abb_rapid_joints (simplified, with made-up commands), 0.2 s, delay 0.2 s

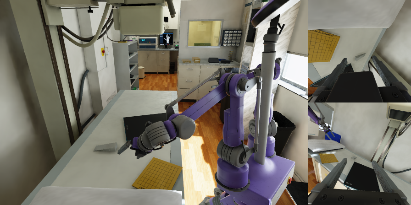R joints 39 0 109 89 109 67, 369 -207 389, 34 94 -7, 91 -31 25, 80. L joints 81 2 109 50 77 59, 204 613 265, 68 11 -73, 37 80 47, 80. Torso joints 285. Camera -346 917 775, 71 -58 -39, -63 -77 -1
T_ROB_R: MoveAbsJ [39.3,-0.2,108.6,88.6,109.0,67.4], v10, fine, tool0;
T_ROB_R: g_MoveTo 80.0;
T_ROB_L: MoveAbsJ [81.3,2.4,108.8,49.7,76.7,59.5], v10, fine, tool0;
T_ROB_L: g_MoveTo 80.0;
Set_torso [285.3];

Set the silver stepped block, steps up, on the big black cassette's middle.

T_ROB_L: MoveAbsJ [71.1,9.2,108.1,38.8,72.9,54.2], v300, fine, tool0;
